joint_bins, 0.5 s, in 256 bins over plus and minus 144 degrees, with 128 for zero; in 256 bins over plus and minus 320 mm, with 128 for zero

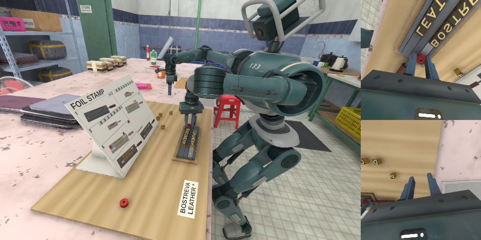R joints 102 62 -105 103 -86 85 40, 452 -320 120, 0 0 -100, 0 -100 0, 32. L joints 97 10 -109 107 -88 71 -167, 352 -18 52, 0 0 -100, 99 14 0, 22. Torso joints 300. Base. Camera 478 714 480, -9 -87 -48, -100 7 6

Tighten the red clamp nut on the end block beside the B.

128 128 128 128 128 128 128 74 128 128 128 128 128 128 129 87 128 128 128 128
